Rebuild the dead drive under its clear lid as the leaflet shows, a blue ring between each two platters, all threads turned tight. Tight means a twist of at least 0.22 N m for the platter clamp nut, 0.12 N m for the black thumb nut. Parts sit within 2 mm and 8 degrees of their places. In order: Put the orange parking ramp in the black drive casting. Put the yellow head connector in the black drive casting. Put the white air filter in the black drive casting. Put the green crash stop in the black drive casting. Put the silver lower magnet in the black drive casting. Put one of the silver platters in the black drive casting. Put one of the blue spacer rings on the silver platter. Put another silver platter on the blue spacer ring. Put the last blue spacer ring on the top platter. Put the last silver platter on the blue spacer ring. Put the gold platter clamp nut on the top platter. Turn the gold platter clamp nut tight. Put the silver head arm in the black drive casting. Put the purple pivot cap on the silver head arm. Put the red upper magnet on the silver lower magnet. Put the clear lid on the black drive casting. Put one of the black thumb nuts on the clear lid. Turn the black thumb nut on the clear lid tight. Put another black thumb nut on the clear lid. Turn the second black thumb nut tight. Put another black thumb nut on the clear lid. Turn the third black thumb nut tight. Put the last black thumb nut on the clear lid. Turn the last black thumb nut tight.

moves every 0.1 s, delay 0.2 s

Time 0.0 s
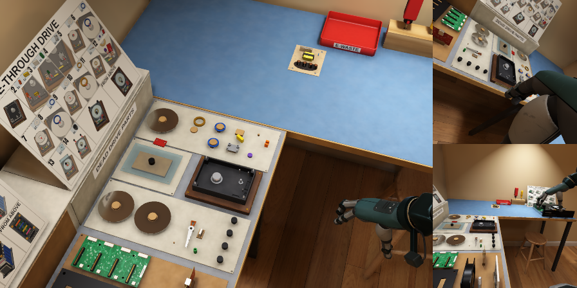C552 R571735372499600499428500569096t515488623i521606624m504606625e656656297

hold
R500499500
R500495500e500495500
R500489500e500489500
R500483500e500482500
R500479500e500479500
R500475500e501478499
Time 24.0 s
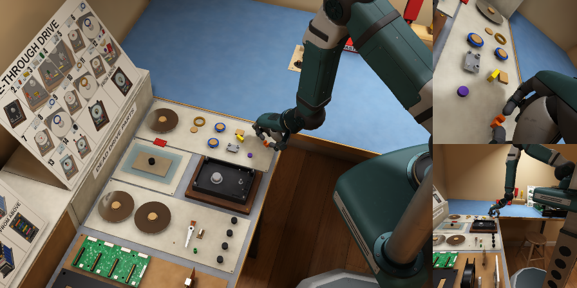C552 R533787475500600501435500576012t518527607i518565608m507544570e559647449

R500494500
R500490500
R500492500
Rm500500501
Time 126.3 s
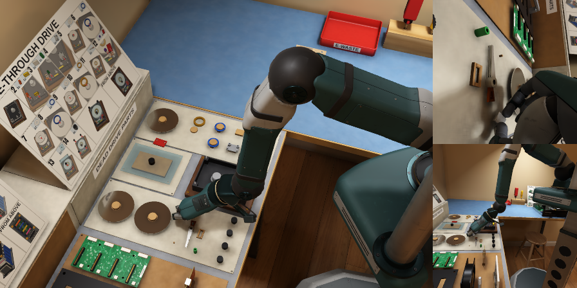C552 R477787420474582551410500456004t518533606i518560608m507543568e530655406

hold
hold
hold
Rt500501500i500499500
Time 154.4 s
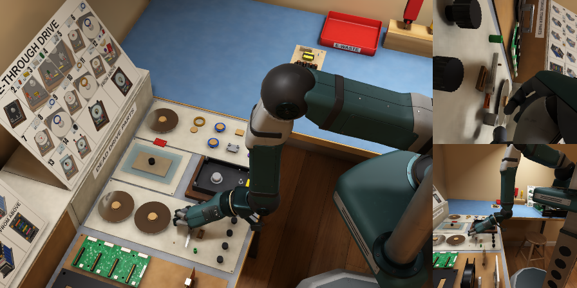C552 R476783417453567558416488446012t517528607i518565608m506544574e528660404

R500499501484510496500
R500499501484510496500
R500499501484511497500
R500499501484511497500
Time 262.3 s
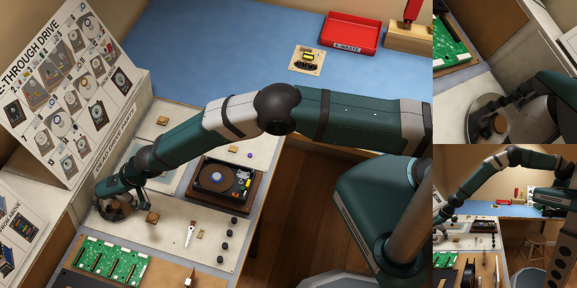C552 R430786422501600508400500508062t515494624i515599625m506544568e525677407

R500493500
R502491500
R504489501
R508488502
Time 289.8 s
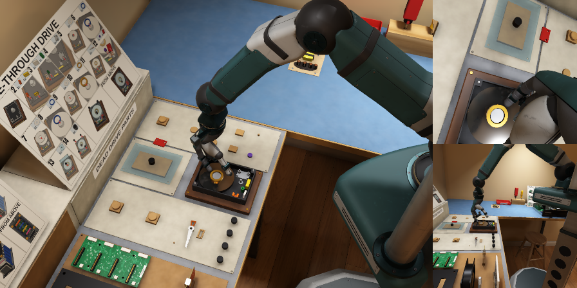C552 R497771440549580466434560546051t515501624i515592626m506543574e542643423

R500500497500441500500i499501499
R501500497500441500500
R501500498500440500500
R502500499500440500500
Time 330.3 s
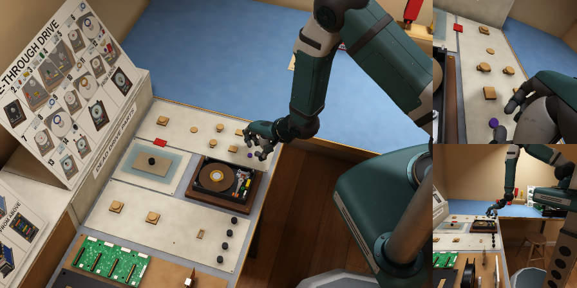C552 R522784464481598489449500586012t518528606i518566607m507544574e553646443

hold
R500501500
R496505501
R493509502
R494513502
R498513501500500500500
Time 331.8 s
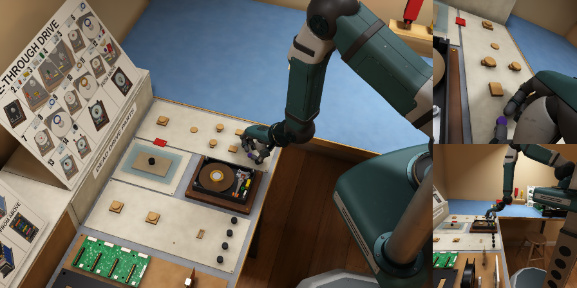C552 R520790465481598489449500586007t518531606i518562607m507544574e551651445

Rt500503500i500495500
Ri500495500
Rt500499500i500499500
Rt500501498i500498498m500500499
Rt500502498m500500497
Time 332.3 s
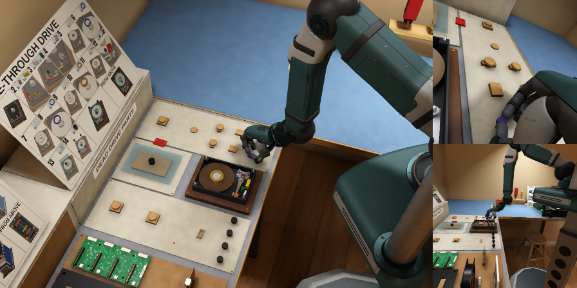C552 R520790465481598489449500586003t518532606i518557608m507544574e551651445

R500497500t501504499i501497499
R500492499i501496499m500500497
R499488497500499500500t500504498i501495498m500500497
R499489495t500505497i501494497m500500497
R497487490500497500500m500500497
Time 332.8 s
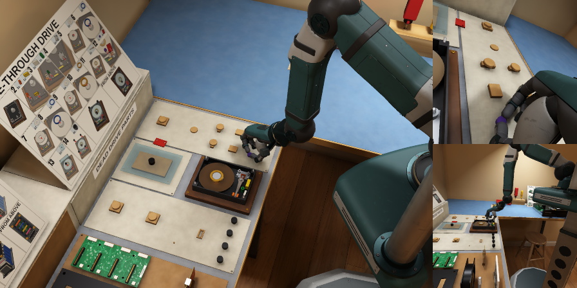C552 R520788465481598489449500586002t518533606i519557608m507544570e552649444

R494483482500496500500t500503498i500496498m500500497
R492480475500494500500t500503499
R491482470500493500500
R491488472500493500500
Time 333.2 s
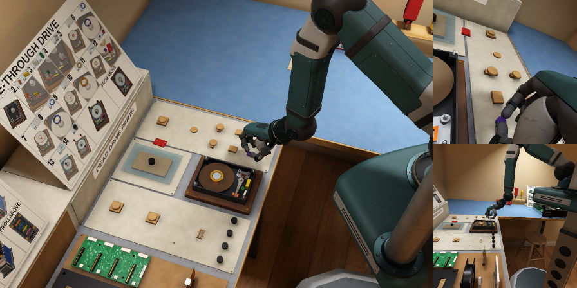C552 R518782459482598488445500583002t518534606i518557608m507544566e552642438

R493494479500495500500m500500501
R494497483500496500500
R494498482500495500500
R493499478500494500500
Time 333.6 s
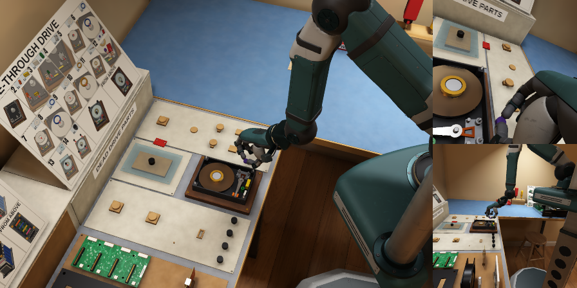C552 R516777450483598487438500578002t518533607i518557608m507544566e550639432

R492502475499494500500
R493504478499495500500
R496505487
R499504494500498500500
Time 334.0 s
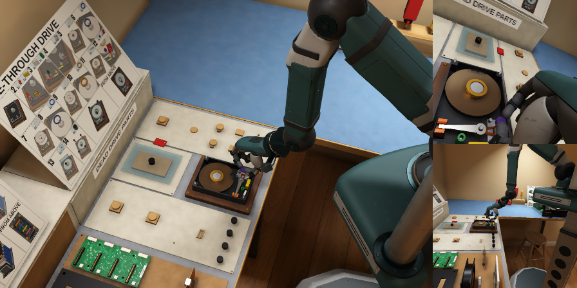C552 R513778441484598485432500573002t518533607i518557608m507544566e546639428

hold
hold
R499500499
hold
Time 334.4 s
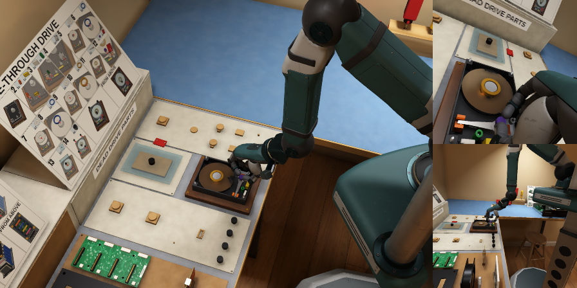C552 R512779439485598485430500572002t518533607i518557608m507544566e545640427

R500500500500499498500
R500501500500496495500
R499503500500496493500
R499505500
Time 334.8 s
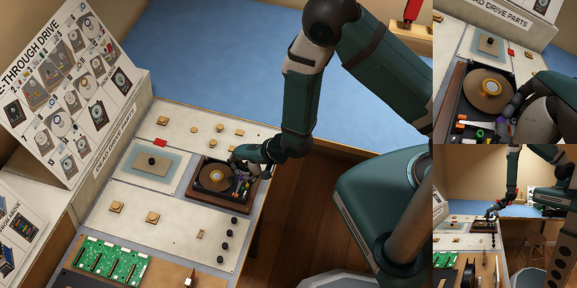C552 R512779438488598485429502570002t518533607i518557608m507544566e546640427

R500507500500499498500
R501508500
R500506500
hold
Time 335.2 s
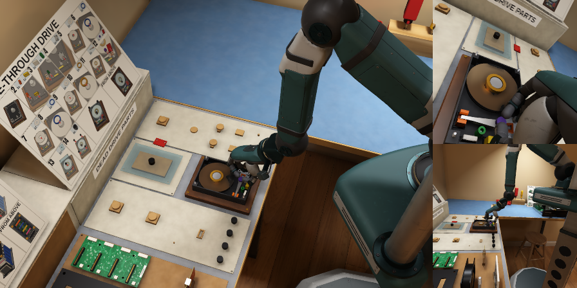C552 R512781438492598484427505568002t518534606i518557608m507544567e545641427

Ri501495498m500500499
Rt500504499m500500498
Rt500505498i501494497
R500503500t500506498i501493497m500501498
R500501500m500501498
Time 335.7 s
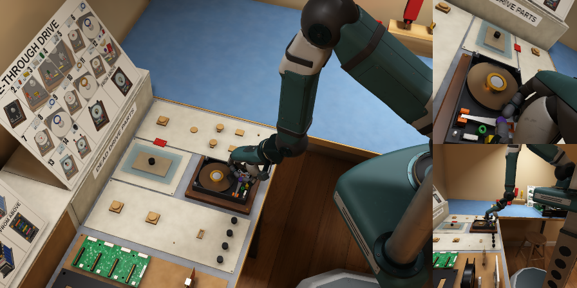C552 R512782438492598484427505568002t517534606i518557608m507544565e545641427

R500499500
R500498500
R500497500t500505498i501494497
Rt500503498i501496497
Rt501504498i501495497m500500501
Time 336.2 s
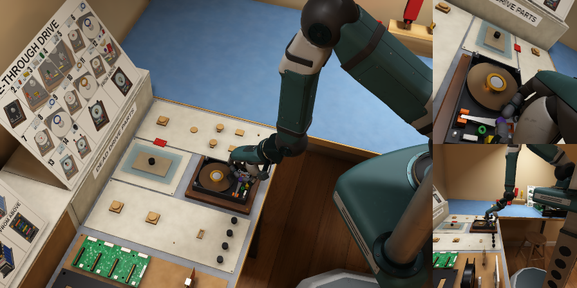C552 R512781438493598484427506568002t517534607i518557608m507545563e545640427

hold
Rt501505497i501494496m499500500
Rt500503498i500497498m500500499
Rt499500500i500501500
Rt500498500i500502500
Rt500495500i499505499
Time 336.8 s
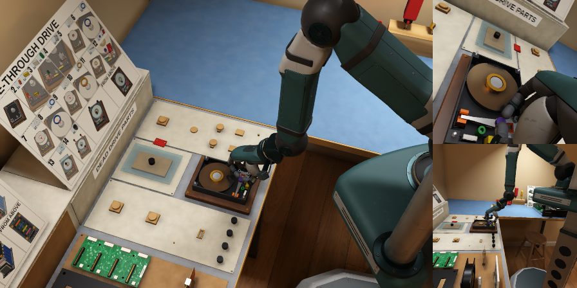C552 R512781438493598484427506568002t517534607i518557609m506545563e545640427

R501500500t500490500i499512500m500499503
Rt499487501i498516500m500499506
Rt499490500i498512500
Ri499506499m499500506
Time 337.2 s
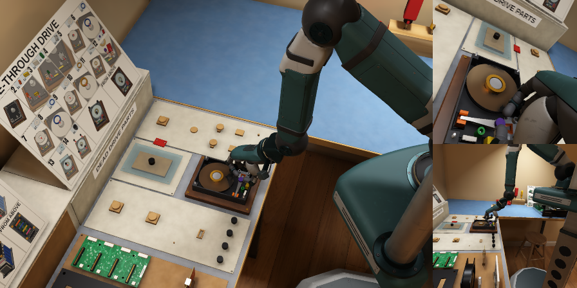C552 R512781439493598484427505568014t517526607i517566608m507544564e545640427

Rm499500506
hold
hold
hold
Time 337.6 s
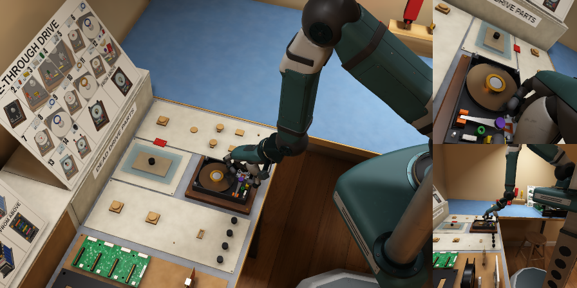C552 R512781438493598484427505568025t516519607i516575608m506544572e545640427

R500496500
R499490501
R497488502
R495490503501499500500
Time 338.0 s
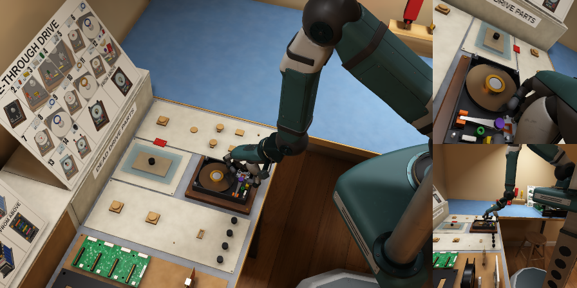C552 R512779439492598484427505568026t516519607i516575608m506544574e546638426

R487492508502498499500
R477494515503496499500
R466496523504494498500
R458499529505493498500
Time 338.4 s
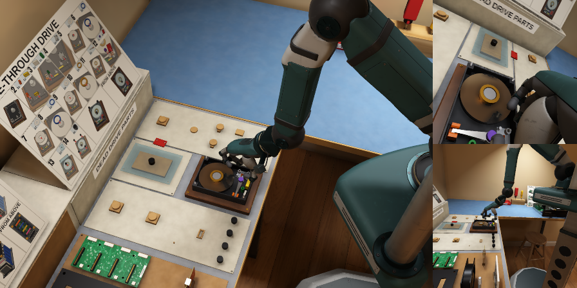C552 R507776442494599486425504566026t516519607i516575608m506544574e548636426

R453501532506492498500
R450502534506491498500
R450503534507491498500
R451503534507492498500
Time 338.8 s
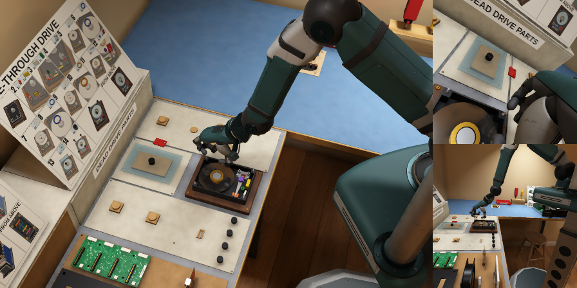C552 R488776455499600493418503557026t516519607i516575608m506544574e545642428

R452504534506492498500
R453505533506492498500
R458509529506492499500
R465512524505494500500
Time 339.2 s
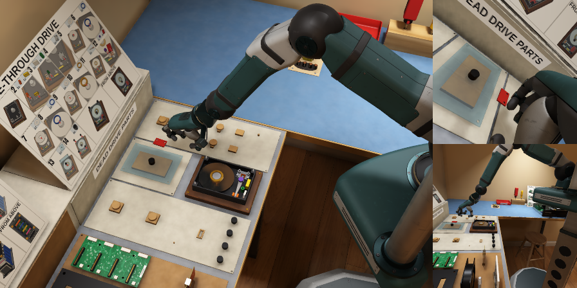C552 R468778469503600502412502547026t516519607i516575608m506544574e540654431

R474514518504495500500
R481514513503497500500
R488512508502498500500
R495506504
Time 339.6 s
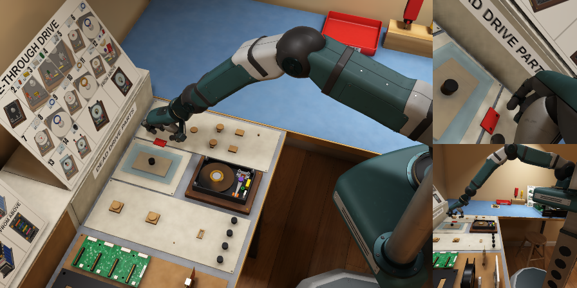C552 R457783477504600507409501541026t516519607i516575608m506544574e536668433

hold
hold
hold
R499505498
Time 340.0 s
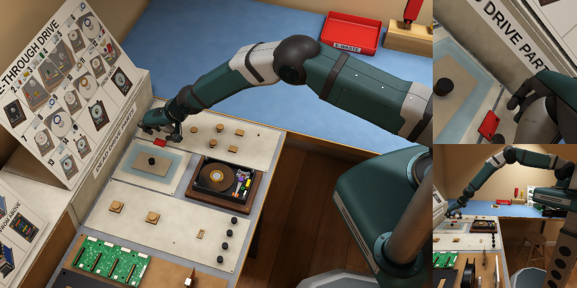C552 R455784478504600508408500540026t516519607i516575608m506544574e536670434

R498510495500499500500
R498514496
R499514498
R500509500
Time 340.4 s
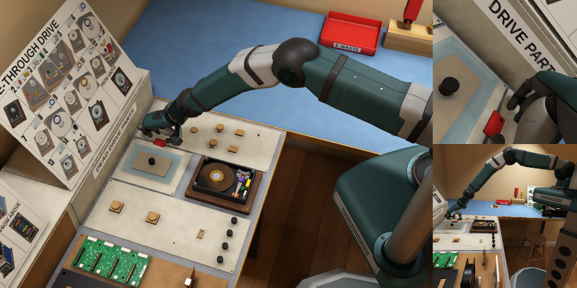C552 R455788477504600508408501539026t516519607i516575608m506544574e535673433

hold
hold
Rt501505499i501495500
hold
Rt501504500i501495500
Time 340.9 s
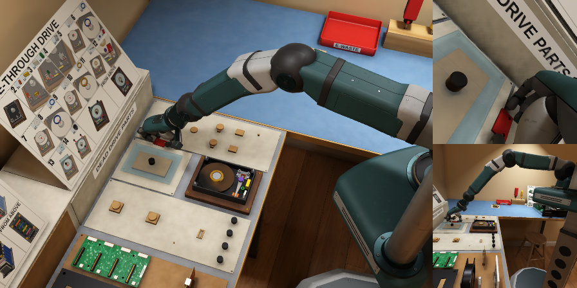C552 R455790477504600508408500539024t516520607i516574607m506544574e535675433

Ri500495500
Ri500495500
Rt500499500i500499500
Rt500502499i501498499m500500499
Rt500505498i501496498m501500497
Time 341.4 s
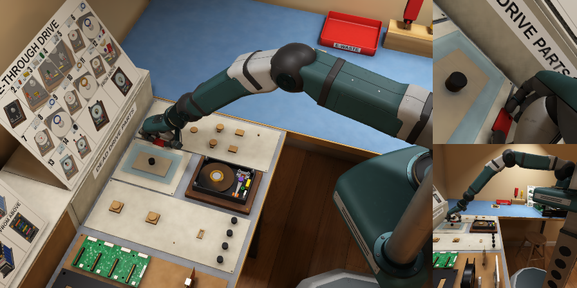C552 R455790477504600508408500539019t517522607i517568608m506544574e535675433

R500499500t500503499i500497499
R500494500t500505498i500494498m500500497
R500488500t500506498m500500497
R501484500i501493498m500500497
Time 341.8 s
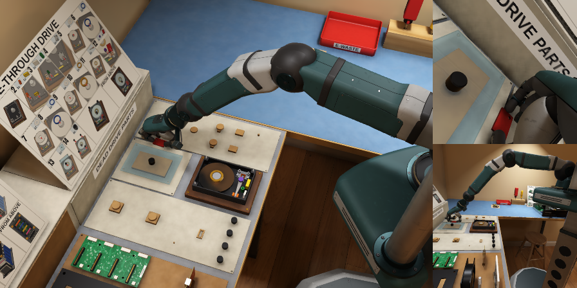C552 R455790477504600508408500539018t517523607i517569608m507544571e535675433

R504484498m500500497
R514480493
R526476485500499499500i501493497m500500497
R540480477501498499500
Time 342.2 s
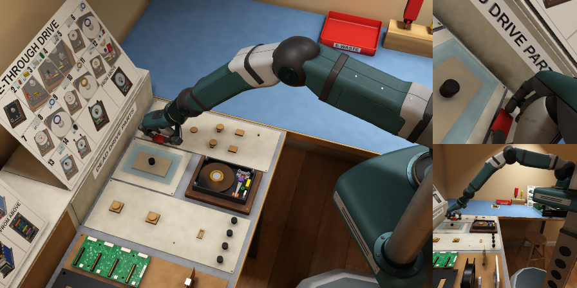C552 R456784476504600508408500539018t517523607i517569608m506544567e536666433

R550488472m500500497
R555495470500499498500
R555497470500498497500
R556498469500498497500
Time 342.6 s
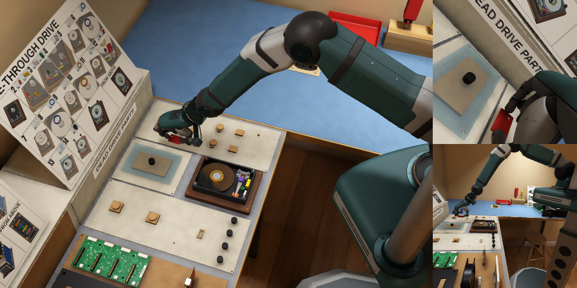C552 R473777467504599510407500537018t517523607i517569608m506544564e542649430

R556498469500498498500m500501499
R556499469500498498500
R553500470
R546503474500499498500
